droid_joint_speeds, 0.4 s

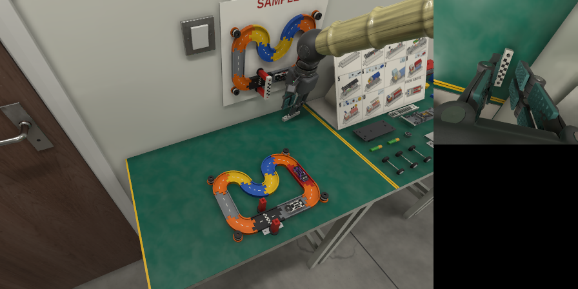R joints 134 21 25 86 -43 -51 94, 882 -232 65, 16 1 -99, 90 41 15, 24. Torso joints 450. Base. Camera 260 127 583, 69 -9 -72, -18 -98 -5

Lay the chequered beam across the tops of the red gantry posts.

[-0.03, -0.02, -0.03, -0.01, 0.00, 0.06, 0.05, 0.78, 0.000, 0.000, 0.000, 0.000]
